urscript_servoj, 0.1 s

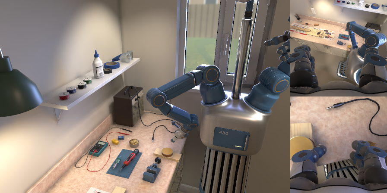R joints 50 85 -10 137 35 -78 127, 47 -346 94, -23 -53 -81, -97 24 11, 53, tips 0 -38 116, 16 37 117, -15 38 118. L joints -54 -29 -30 112 14 68 39, 284 110 788, 19 -82 -55, -96 -28 9, 115, tips 0 72 116, 15 -71 117, -15 -71 117. Torso joints 530. Camera 1314 -53 1001, -84 -34 -42, -36 93 -3
servoj([0.8770, 1.4788, -0.1687, 2.3830, 0.6098, -1.3611, 2.2139]) # right
rq_move(137) # right
set_thumb([0.000, -0.038, 0.116]) # right
set_index([0.016, 0.037, 0.117]) # right
set_middle([-0.015, 0.038, 0.118]) # right
servoj([-0.9440, -0.4991, -0.5157, 1.9478, 0.2487, 1.1861, 0.6737]) # left
rq_move(0) # left
set_thumb([0.000, 0.072, 0.116]) # left
set_index([0.015, -0.071, 0.117]) # left
set_middle([-0.015, -0.071, 0.117]) # left
set_torso([0.530])

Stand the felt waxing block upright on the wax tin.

servoj([0.9681, 1.4943, -0.1736, 2.3905, 0.6022, -1.3569, 2.2990]) # right
rq_move(142) # right
set_thumb([0.000, -0.037, 0.116]) # right
set_index([0.015, 0.037, 0.117]) # right
set_middle([-0.015, 0.037, 0.118]) # right
servoj([-0.9436, -0.4997, -0.5147, 1.9484, 0.2483, 1.1857, 0.6744]) # left
